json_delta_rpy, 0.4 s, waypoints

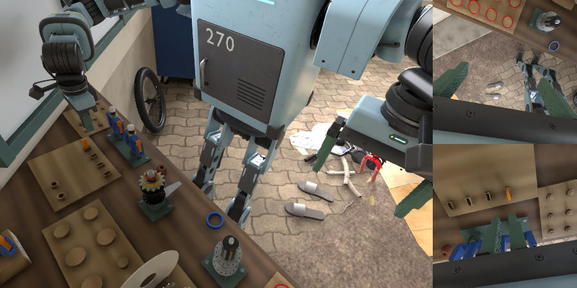R 392 -280 929, 0 0 -100, -15 -99 0, 13. L 307 380 1149, 0 0 -100, 0 -100 0, 110. Base. Camera 626 336 1427, -60 -40 -69, -62 78 8

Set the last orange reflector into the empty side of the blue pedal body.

{"right": {"position": {"x": 20.1, "y": -16.0, "z": -32.8}, "rotation": {"roll": 0.3, "pitch": 0.0, "yaw": 0.4}}, "left": {"position": {"x": -0.1, "y": 0.0, "z": 0.1}}, "base": {"forward": 0.1, "left": -0.1, "turn_left": 0.0}}
